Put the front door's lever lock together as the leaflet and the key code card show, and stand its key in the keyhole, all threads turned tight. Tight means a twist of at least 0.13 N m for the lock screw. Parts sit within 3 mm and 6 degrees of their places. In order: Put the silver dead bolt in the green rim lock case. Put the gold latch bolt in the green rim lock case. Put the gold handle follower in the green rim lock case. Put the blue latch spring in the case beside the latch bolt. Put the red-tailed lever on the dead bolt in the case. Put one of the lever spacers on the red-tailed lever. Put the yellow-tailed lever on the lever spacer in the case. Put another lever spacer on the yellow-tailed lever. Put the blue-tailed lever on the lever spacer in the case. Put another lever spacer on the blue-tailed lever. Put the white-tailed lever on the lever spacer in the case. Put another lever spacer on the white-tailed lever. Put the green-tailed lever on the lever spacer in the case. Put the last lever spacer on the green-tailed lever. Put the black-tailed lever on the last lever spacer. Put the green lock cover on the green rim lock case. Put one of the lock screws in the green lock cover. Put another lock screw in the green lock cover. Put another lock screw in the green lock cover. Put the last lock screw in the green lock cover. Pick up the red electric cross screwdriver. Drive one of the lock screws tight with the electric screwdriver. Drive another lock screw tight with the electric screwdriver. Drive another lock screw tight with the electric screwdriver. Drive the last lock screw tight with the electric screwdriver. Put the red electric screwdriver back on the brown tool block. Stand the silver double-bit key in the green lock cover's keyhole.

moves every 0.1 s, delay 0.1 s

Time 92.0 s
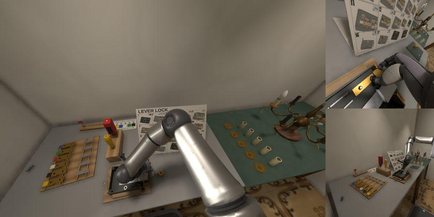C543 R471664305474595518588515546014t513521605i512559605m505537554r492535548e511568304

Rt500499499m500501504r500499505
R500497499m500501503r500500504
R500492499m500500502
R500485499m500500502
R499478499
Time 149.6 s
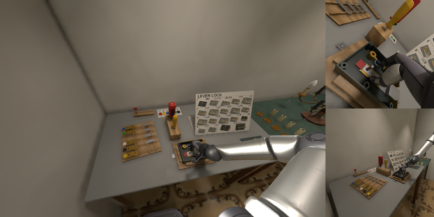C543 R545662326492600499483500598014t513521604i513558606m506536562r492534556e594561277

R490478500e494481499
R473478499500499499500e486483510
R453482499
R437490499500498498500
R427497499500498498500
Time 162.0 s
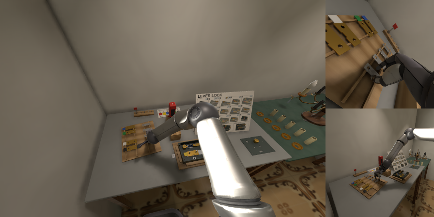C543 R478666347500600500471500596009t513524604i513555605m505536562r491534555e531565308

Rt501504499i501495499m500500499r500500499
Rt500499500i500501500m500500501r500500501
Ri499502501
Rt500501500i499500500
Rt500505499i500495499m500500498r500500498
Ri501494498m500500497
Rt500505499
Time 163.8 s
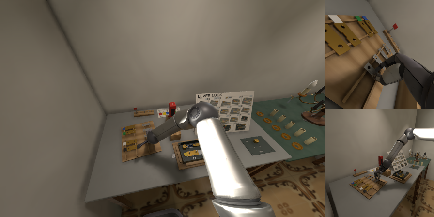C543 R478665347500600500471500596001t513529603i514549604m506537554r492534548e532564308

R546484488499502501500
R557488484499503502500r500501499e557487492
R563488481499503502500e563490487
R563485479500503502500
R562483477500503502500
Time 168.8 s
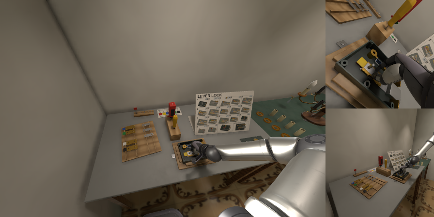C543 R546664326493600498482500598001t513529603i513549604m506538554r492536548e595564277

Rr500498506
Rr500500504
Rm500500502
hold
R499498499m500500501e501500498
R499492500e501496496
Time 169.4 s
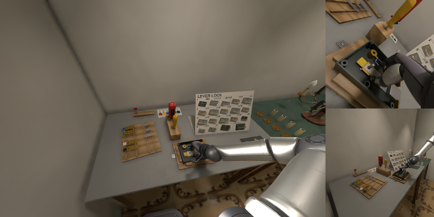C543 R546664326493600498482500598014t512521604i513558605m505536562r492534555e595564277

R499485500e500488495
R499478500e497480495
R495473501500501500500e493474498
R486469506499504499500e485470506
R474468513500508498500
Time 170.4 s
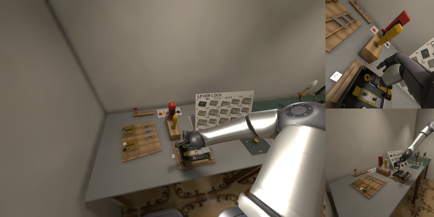C543 R529647335497600499501501600014t512521604i513558605m505536562r492534556e575547289

R458492518501509498500
R476495509
R490497503
hold
hold
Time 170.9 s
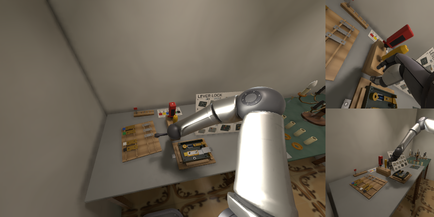C543 R513644342500600500515500599014t512521604i513558605m505536562r492534556e557545298

hold
B500500502
B502500512
B505499527
B507499543
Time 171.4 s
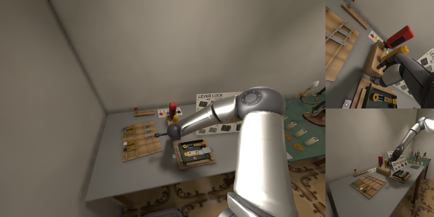C543 R513644343500600500515500599014t512521604i513558605m505536562r492534556e557545298

B509499555
B510499564
B511499568
B511499569
B511498566
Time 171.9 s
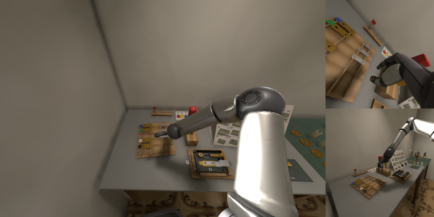C543 R513644343500600500514500599014t512521604i513558605m505536562r492534556e557545298

B510498559
B508499548
B505500534
B503500518
hold
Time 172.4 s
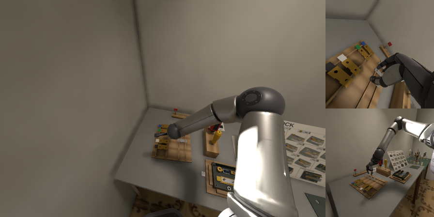C543 R513644342500600500515500599014t512521604i513558605m505536562r492534556e557545297

hold
hold
hold
hold
R495504514
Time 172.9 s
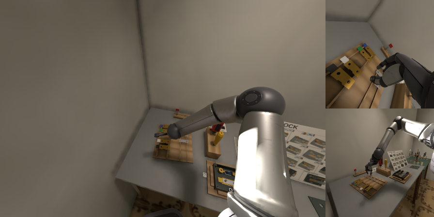C543 R513644343500600500514500599014t512521604i513558605m505536562r492534556e557545298

R492509530
R488517548
R485522559
R484525564
R484527564
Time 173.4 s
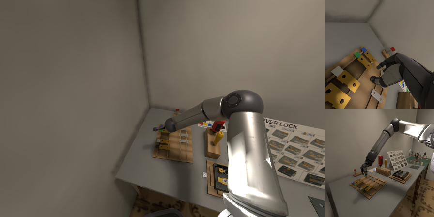C543 R510649357500600499515500599014t512521604i513558605m505536562r492534556e550551303

R486530553
R490531539
R494522521
R497511509
hold
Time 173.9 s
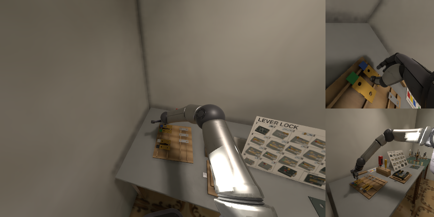C543 R505662378500600499514501599014t512521604i513558605m505536562r492534556e538569309

hold
hold
hold
hold
R500499498
hold
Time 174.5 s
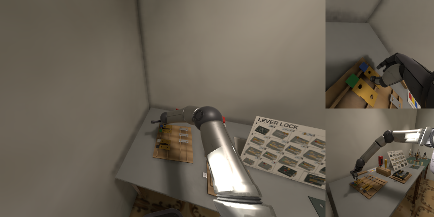C543 R505663379500600500514500599014t512521604i513558605m505536562r492534556e537570309

hold
hold
R499503499
R498507499
R498510499
R499509499
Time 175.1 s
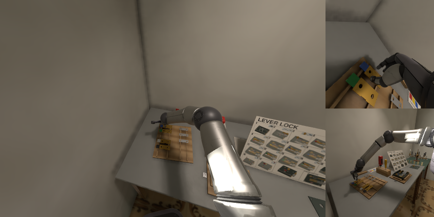C543 R505664378500600500514500599014t512521604i513558605m505536562r492534556e537571309

R500506499
R500504499
R499502499
hold
hold
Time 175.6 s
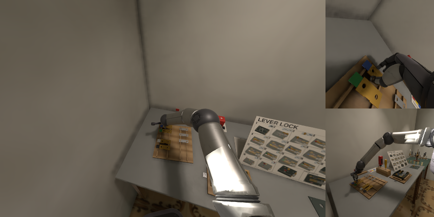C543 R505667378500600500514500599014t512521604i513558605m505536562r492534556e536574309

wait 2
R500499499t500505500
hold
Rt501500500
Rt501503499i501495499r500500499
Rt501505498i501492498m500500498r500500498
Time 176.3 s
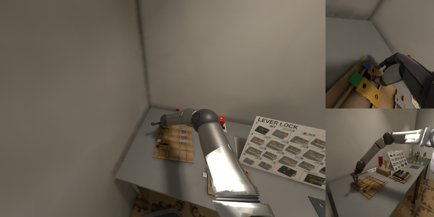C543 R505667379500600500514500599012t512523605i512558605m505536562r492534556e536574309

Rm500500497r500500497
Rt500506499i500494499
Rt500506499m500500497r500500498
Ri501493499r500500498
Rt501506498m500500497r500500498
R500499499r500500498
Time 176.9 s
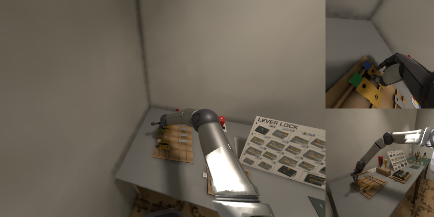C543 R505667379500600500514500599007t513526604i513554605m505537558r492534552e536574309

R499497499m500500497r500500498
R499494499r500500498
R499489499
R500482491500499500500m500501498r500501498
R500473478e517469495
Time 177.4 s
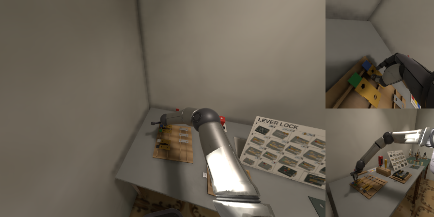C543 R505665378500600500514500599007t513525604i513554605m505537555r492534549e536572309

R501468460500498500500
R502471442500497501500
R502476430500496501500r500501499
R502479424500495501500e530465484
R502482428e526473485
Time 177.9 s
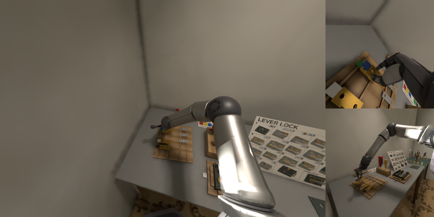C543 R505654361499600500511500599008t513525603i513554605m505538553r492535547e545556305

R502485436499497500500e521480487
R501489452499498500500
R500494472
hold
hold
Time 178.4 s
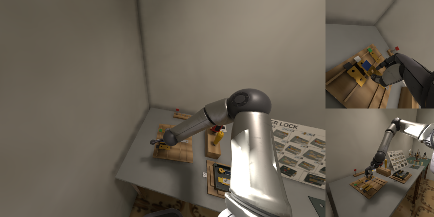C543 R506648337499600500507500600008t513525603i513554605m505538553r492536547e554548301

hold
B500500499
B499500492
B496501478
B493502461
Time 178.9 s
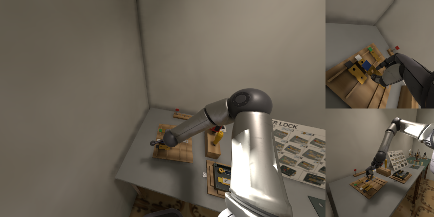C543 R506648336499600500507500600008t513525603i513554605m505538553r492536547e554548300

B491502448
B490502438
B489502432
B488503430
B489503433
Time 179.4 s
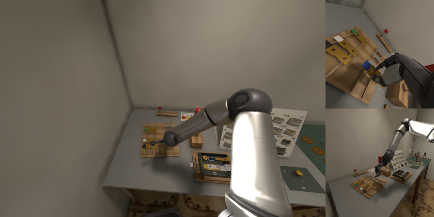C543 R506648336499600500507500600008t513525603i513554605m505538553r492536547e554548300

B490503439
B492502448
B494501461
B496500476
hold
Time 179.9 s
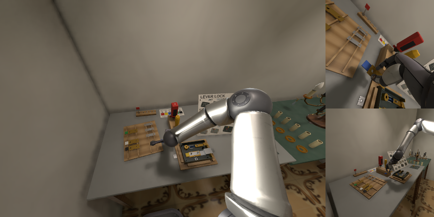C543 R506648336499600500507500600008t513525603i513554605m505538553r492536547e555548300

hold
hold
hold
hold
R514499494500498500500
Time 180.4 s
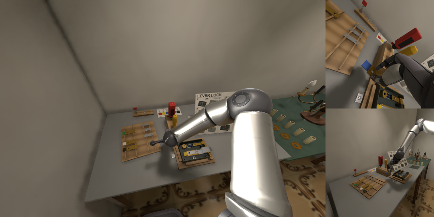C543 R506648336499600500507501600008t513525603i513554605m505538553r492536547e554548300

R530500490500496500500
R549501485500492501500
R561503480500488502500
R567505478500486502500
R564508477500486502500e568511451
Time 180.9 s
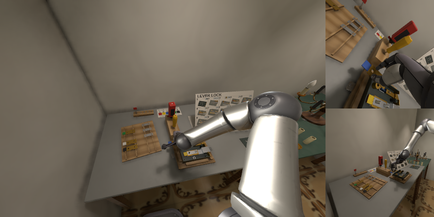C543 R521649332498600500498500600008t513525603i513554605m505538553r492536547e569547294

R550515480500489502500
R533520485500492501500
R517517492
hold
hold
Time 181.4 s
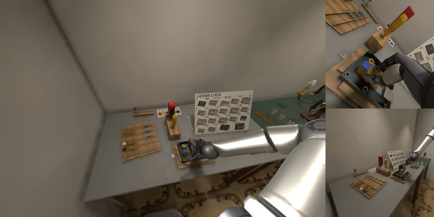C543 R541655325495600499483500598008t513525603i513554605m505538553r492536547e589554279

hold
hold
R500500500500500499500
R500502501501500498500
R500504501502500498500
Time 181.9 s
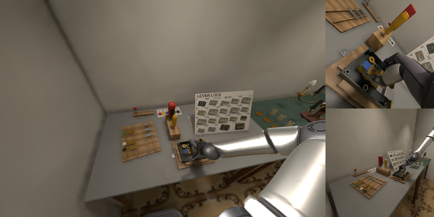C543 R542656325496600499482500598008t513525603i513554605m505538553r492536547e590554279

R499505501
R499506500
R499506500
R499506500
R499506500
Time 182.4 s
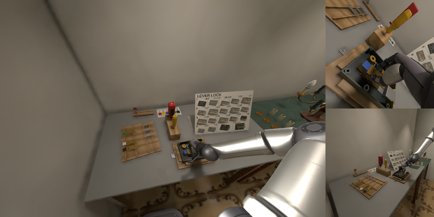C543 R542659325497600501482499598008t513525603i513554605m505538553r492536547e590557280

R499507499
R499507499
R499506500
R499506500
R499506500
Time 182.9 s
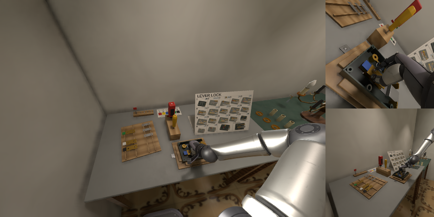C543 R542662325497600501483499598008t513525603i513554605m505538553r492536547e590560281

R499505499
hold
hold
hold
Rr500501500
Rt500505499i500495498m500500501r500500501
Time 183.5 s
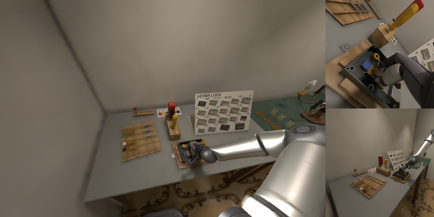C543 R542663325497600501482499598008t513525603i513554605m505538553r492536547e590561282

Rt499500500i500500499m500499504r500499504
Rt499496501i499504500m500499508r500497506
Rt500495501i500505501r500498506
Rt500495501r500499505
hold
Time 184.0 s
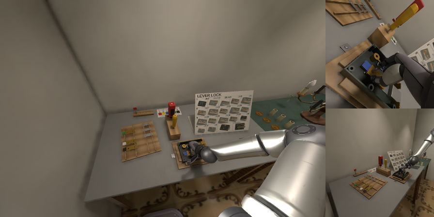C543 R542663325497600501483499598013t513522604i513558605m505536560r492533553e590561282

R499496500m500500502
R499490500
R499484499
R499478499
R489477503e492480500
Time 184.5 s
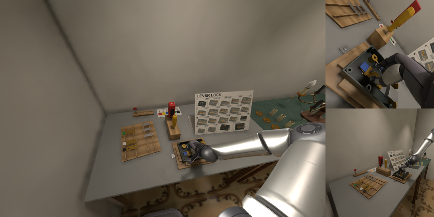C543 R542660325497600501482499598015t513520605i513559606m505536562r492534555e590559281

R475478509500499499500e481481512
R458486516500498499500
R444496521
R436505523499497499500
R432509524
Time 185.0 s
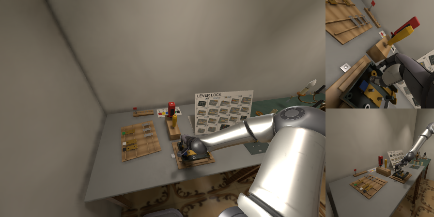C543 R527654331498600501481499598015t513520605i513559606m505536562r492534555e580552288

R431508525500496500500
R432505526500496500500e439509528
R434503530500496500500
R437502533500496500500
R439504537
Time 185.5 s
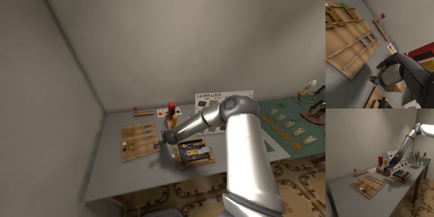C543 R501657342500600500476500597015t513520605i513559606m505536562r492534555e552554304

R440506538500497499500
R446511534e445523504
R456515528501498500500e456527502
R472514518e473523501
R487507509e487512500
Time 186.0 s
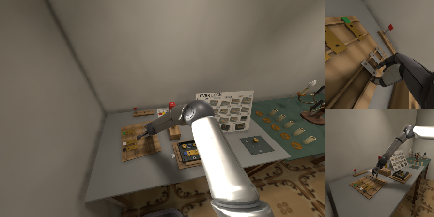C543 R476662358500600499472501596015t513520605i513559606m505536562r492534555e527562307

R496502503e497505500
hold
hold
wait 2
R500503499500499500500t500505500i500495500
R500507499t500505499i500495499m500500499
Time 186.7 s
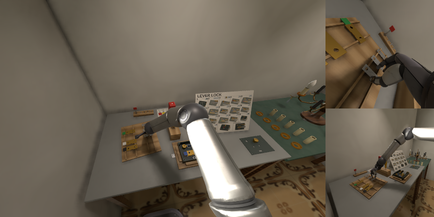C543 R474663359500600500472500596015t513520605i513559606m505536562r492534555e523565307

R500509499t500504500i500496500m500501500
R499508499t500503499i500496499
R499506499t500507498i500493498m500500498r500501499
R500504499t500501500i500498500m500499500r500500501
R500502499t500504499i500496499m500500499r500500499
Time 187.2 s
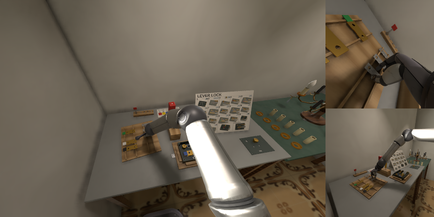C543 R474666359500600500471500596007t513525604i513553605m505537562r492534555e523568307

Rt500498501i500502501m500500501r500500501
Rt500498501i499504501
Ri499505501m500500501
Ri499506501
Rt500499500
